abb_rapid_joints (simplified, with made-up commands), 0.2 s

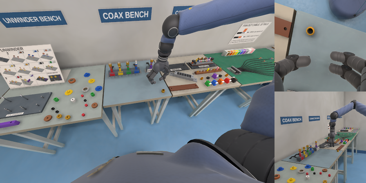R joints 126 47 -127 127 -67 14 62, 608 -259 76, -1 3 -100, -23 97 4, 40, tips 0 -32 158, 15 31 160, -15 31 160. Torso joints 551. Base. Camera 131 -20 562, 63 -11 -77, -18 -98 0
MoveAbsJ [126.3,46.9,-127.1,127.2,-66.7,14.3,62.4], v10, fine, tool0;
g_MoveTo 40.3;
Set_thumb [0.0,-32.2,158.5];
Set_index [15.2,30.6,160.1];
Set_middle [-15.2,30.7,159.9];
Set_torso [550.8];
Set_base [0.0,0.0,0.0];

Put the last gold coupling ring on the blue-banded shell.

MoveAbsJ [126.8,50.3,-129.1,130.1,-67.1,13.0,51.9], v200, fine, tool0;
g_MoveTo 40.5;
Set_thumb [0.0,-32.9,159.3];
Set_index [15.2,31.2,160.1];
Set_middle [-15.2,30.8,159.9];
Set_base [-0.1,0.1,0.0];
